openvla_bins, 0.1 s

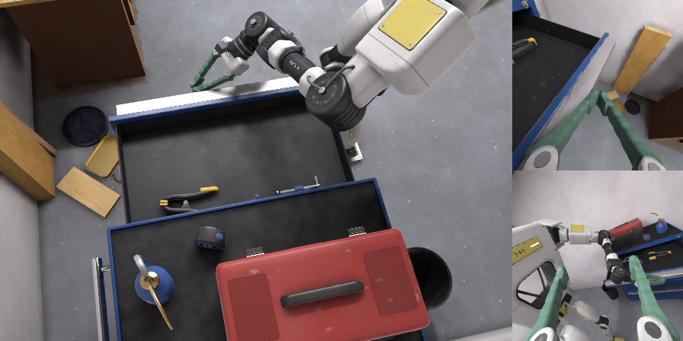R -79 -657 1127, 50 84 -21, -85 52 10, 124. L -168 -235 1365, -75 55 38, -45 -84 31, 0. Camera 1256, 3 -37 -93

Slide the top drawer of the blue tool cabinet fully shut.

128 128 128 128 128 128 255 132 144 122 129 127 124 0
